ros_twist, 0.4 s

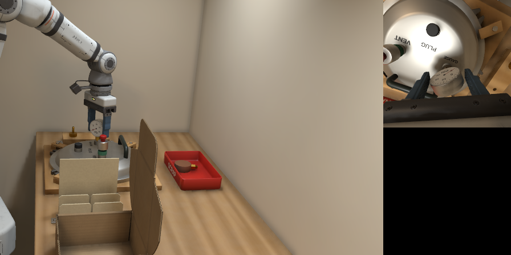R 476 100 109, -1 -2 -100, -18 98 -1, 68. Camera -118 -1182 615, 57 76 -31, 82 -57 11

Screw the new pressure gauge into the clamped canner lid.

twist: {linear: {x: 0.000, y: 0.000, z: 0.001}, angular: {x: 0.02, y: 0.02, z: 1.96}}
gripper: {position: 0.068}
